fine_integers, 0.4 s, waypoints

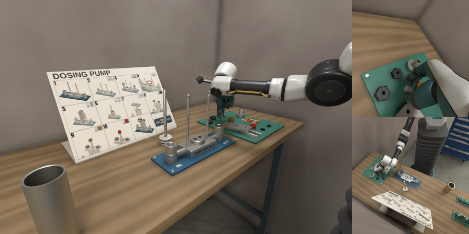R 481 -520 870, 0 0 -100, 14 -99 0, 12, tips 15 33 124, 24 59 126, 6 60 125, -10 41 58, -22 41 53. Base. Camera 305 280 1133, 43 -84 -33, -89 -45 -1
48102,-52029,86969,31334,2160,4,1210,1486,3253,12448,2443,5912,12596,646,6015,12540,-964,4131,5840,-2167,4068,5290,0,0,0

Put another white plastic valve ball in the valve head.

47615,-44403,92978,30260,8243,6,0,1512,4053,12247,2272,5530,12447,627,5698,12418,-1016,4177,5812,-2138,4058,5312,10,-5,1
